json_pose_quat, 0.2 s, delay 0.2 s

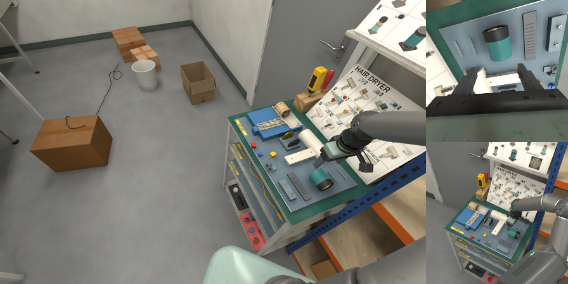R 515 -55 944, 12 3 -99, -57 82 -5, 76. Camera 2 179 1546, 58 24 -78, 38 -93 0
{"arm": {"position": [0.515, -0.055, 0.944], "rotation": [0.062, -0.298, 0.953, -0.004], "gripper": 0.076}}

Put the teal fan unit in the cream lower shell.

{"arm": {"position": [0.478, -0.080, 0.936], "rotation": [0.057, -0.363, 0.930, 0.022]}}
